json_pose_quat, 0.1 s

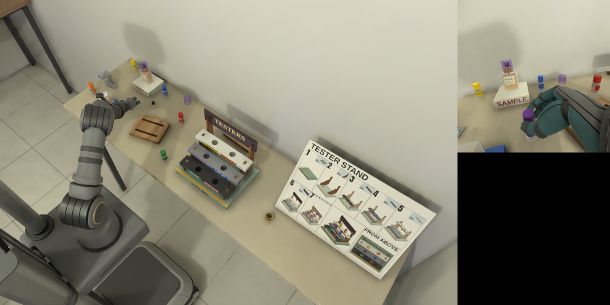R 517 395 56, 38 67 -64, 87 -50 0, 18, tips 13 25 105, 19 56 105, 3 56 104. Base. Camera 0 -592 1171, 44 36 -83, 64 -77 0
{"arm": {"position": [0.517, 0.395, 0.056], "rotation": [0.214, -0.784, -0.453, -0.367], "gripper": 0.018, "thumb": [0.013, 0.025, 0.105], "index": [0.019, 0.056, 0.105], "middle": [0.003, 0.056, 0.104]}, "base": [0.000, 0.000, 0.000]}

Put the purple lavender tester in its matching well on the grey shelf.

{"arm": {"gripper": 0.001, "thumb": [0.014, 0.035, 0.103], "index": [0.018, 0.050, 0.103], "middle": [0.003, 0.050, 0.102]}}
